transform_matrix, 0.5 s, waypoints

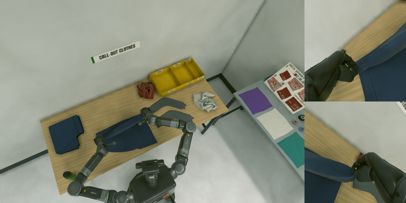R 597 -196 169, 21 1 -98, 98 0 21, 0, tips 19 52 120, 22 62 127, 4 52 124, -12 51 122, -27 53 109. L 566 218 88, 21 0 -98, -98 0 -21, 0, tips 14 -48 120, 17 -62 126, 4 -58 124, -12 -54 122, -28 -56 109. Base. Camera -32 100 1736, 40 -24 -88, -45 -89 4
right matrix: -0.003 0.977 0.212 0.597 1.000 0.002 0.005 -0.196 0.005 0.212 -0.977 0.169; gripper: 0.000; thumb: 0.019 0.052 0.120; index: 0.022 0.062 0.127; middle: 0.004 0.052 0.124; ring: -0.012 0.051 0.122; little: -0.027 0.053 0.109
left matrix: 0.002 -0.978 0.207 0.566 -1.000 -0.001 0.002 0.218 -0.002 -0.207 -0.978 0.088; gripper: 0.000; thumb: 0.014 -0.048 0.120; index: 0.017 -0.062 0.126; middle: 0.004 -0.058 0.124; ring: -0.012 -0.054 0.122; little: -0.028 -0.056 0.109
base: 0.000 0.000 0.000

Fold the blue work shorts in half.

right matrix: -0.004 0.978 0.208 0.601 1.000 0.003 0.005 -0.195 0.005 0.208 -0.978 0.167; thumb: 0.020 0.076 0.105; index: 0.020 0.035 0.115; middle: 0.004 0.046 0.120; little: -0.027 0.052 0.109
left matrix: 0.002 -0.979 0.203 0.570 -1.000 -0.001 0.002 0.218 -0.001 -0.203 -0.979 0.085; thumb: 0.020 -0.073 0.106; index: 0.020 -0.038 0.115; middle: 0.005 -0.049 0.120; ring: -0.012 -0.055 0.122
base: -0.022 0.000 -0.002
